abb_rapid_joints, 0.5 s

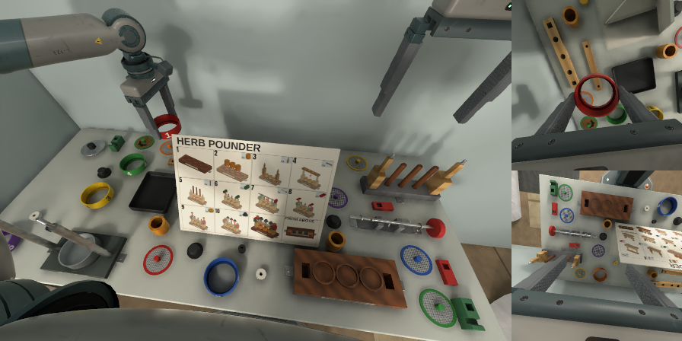R joints 127 47 -97 117 -59 97 -110, 469 -230 404, 0 0 -100, 0 100 0, 128. L joints 105 56 -105 102 -83 86 -52, 597 366 196, 0 0 -100, -99 12 0, 89. Torso joints 705. Base. Head 8 52. Camera 130 11 623, 61 9 -79, 14 -99 0
T_ROB_R: MoveAbsJ [127.2,47.3,-97.3,116.8,-58.6,96.8,-110.2], vmax, fine, tool0;
T_ROB_R: g_MoveTo 128.0;
T_ROB_L: MoveAbsJ [104.6,56.0,-105.1,101.7,-82.9,85.5,-52.4], vmax, fine, tool0;
T_ROB_L: g_MoveTo 88.6;
Set_torso [705.3];
Set_base [0.0,0.0,0.0];
Set_head [8.1,52.0];

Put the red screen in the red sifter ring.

T_ROB_R: MoveAbsJ [127.3,47.3,-97.3,116.8,-58.5,96.8,-110.2], vmax, fine, tool0;
T_ROB_L: MoveAbsJ [104.7,56.1,-105.1,101.8,-82.9,85.5,-52.5], vmax, fine, tool0;
T_ROB_L: g_MoveTo 83.7;
Set_base [0.9,8.5,6.5];
